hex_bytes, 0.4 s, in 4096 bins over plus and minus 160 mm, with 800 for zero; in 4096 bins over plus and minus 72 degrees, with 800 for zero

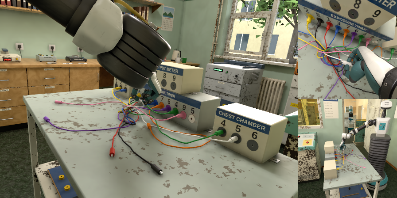R -23 222 715, -49 87 -4, 79 46 40, 1, tips 18 35 106, 18 57 108, 6 45 63, -10 42 56, -22 42 51. Base. Camera 1109, 2 27 96, 100 -8 0

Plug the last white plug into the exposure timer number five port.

7339BA70574D9B0ABBFFF800800800800800800800800800800800800800800800800800800
